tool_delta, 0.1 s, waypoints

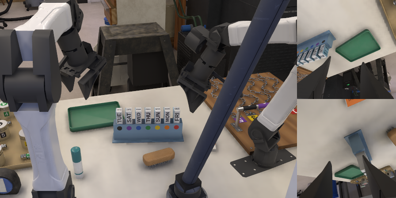R 147 512 855, -48 88 3, -22 -9 -97, 62. L -202 424 780, 16 92 35, -82 -8 57, 61. Camera 619, 0 50 87, 100 0 0

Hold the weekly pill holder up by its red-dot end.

R501516509496494488500 L488487497502494514497
